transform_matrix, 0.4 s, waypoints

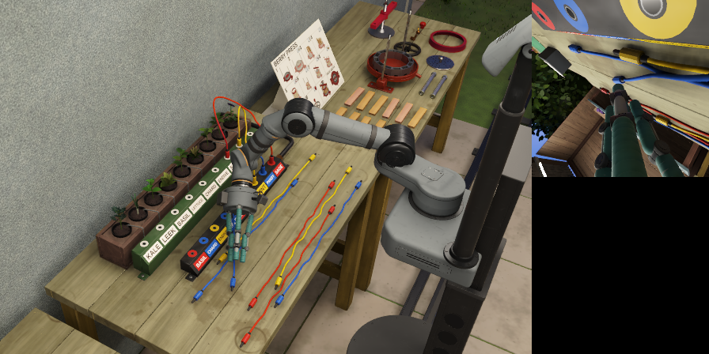R 508 348 51, -38 77 -51, 22 -45 -86, 25. Base. Camera -121 1398 1417, 35 -67 -66, -87 -49 3
matrix: 0.897 0.224 -0.380 0.508 0.441 -0.453 0.775 0.348 0.001 -0.863 -0.505 0.051; gripper: 0.025
base: 0.000 0.000 0.000

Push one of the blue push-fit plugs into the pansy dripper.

matrix: 0.901 0.214 -0.376 0.507 0.433 -0.450 0.781 0.351 -0.002 -0.867 -0.498 0.048
